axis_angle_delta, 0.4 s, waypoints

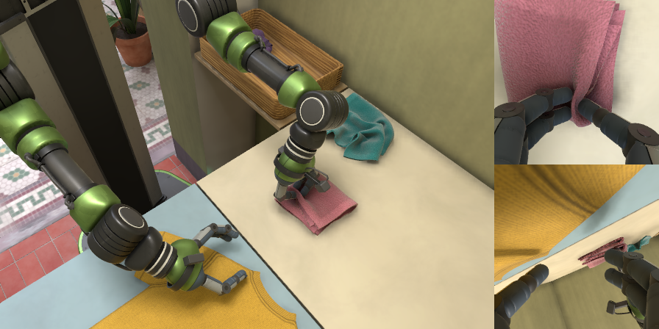R 478 -148 45, 41 74 -53, -73 61 29, 60, tips 0 -39 146, 12 38 147, -12 38 147. L 505 59 31, 5 15 -99, -32 -94 -15, 5, tips 0 10 143, 12 -13 145, -12 -12 145. Base. Camera 683 -412 776, -33 51 -79, 84 54 0

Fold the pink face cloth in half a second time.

right position: 0.0 0.0 0.0; gripper: 6.1; thumb: 0.0 0.0 0.0; index: 0.0 0.0 0.0; middle: 0.0 0.1 0.0
left position: 0.0 0.2 0.1; gripper: 0.0; thumb: 0.0 -0.4 -0.1; index: 0.0 0.4 -0.1; middle: 0.0 0.4 0.0
base: 0.0 0.0 0.0
